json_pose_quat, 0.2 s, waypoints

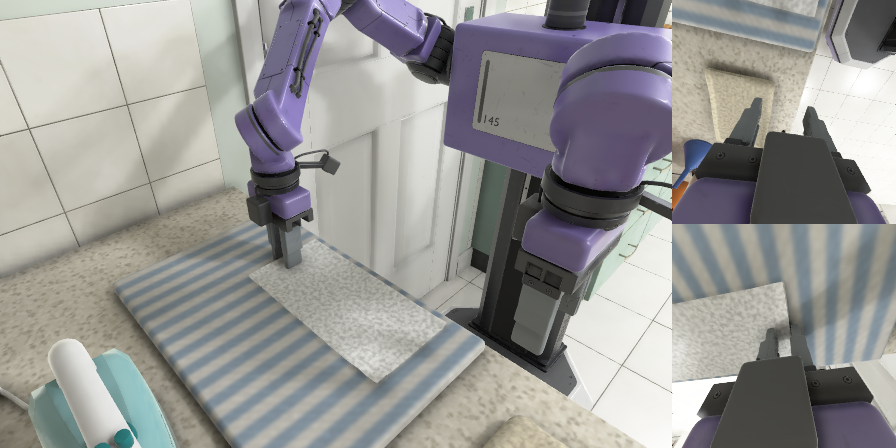R 574 -129 33, 0 3 -100, -1 -100 -3, 21. L 534 250 142, 0 -1 -100, -100 -1 0, 60. Camera 886 349 459, -55 -63 -55, -74 67 -3
{"right": {"position": [0.574, -0.129, 0.033], "rotation": [0.014, -1.000, 0.005, 0.001], "gripper": 0.021}, "left": {"position": [0.534, 0.250, 0.142], "rotation": [0.002, 0.710, -0.704, 0.002], "gripper": 0.060}}

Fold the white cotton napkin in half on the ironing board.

{"right": {"position": [0.573, -0.124, 0.031], "rotation": [0.013, -1.000, 0.005, 0.002], "gripper": 0.011}, "left": {"position": [0.534, 0.250, 0.141]}}
